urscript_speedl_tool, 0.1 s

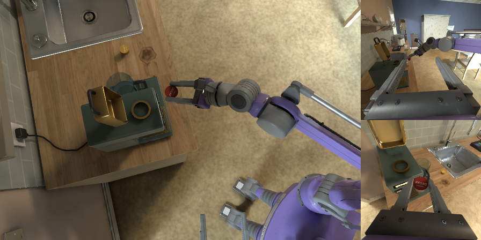R -30 794 248, -80 56 22, 26 0 97, 40. L 95 644 -103, -5 7 100, 99 -9 5, 80. Camera 1078, 0 98 20, 100 0 0

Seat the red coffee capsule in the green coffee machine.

speedl(in_tool([0.084, -0.059, 0.008, 0.06, 0.02, -0.03]), a=5) # right
rq_move(143) # right
speedl(in_tool([0.000, 0.000, 0.000, 0.00, 0.00, 0.00]), a=5) # left
rq_move(0) # left
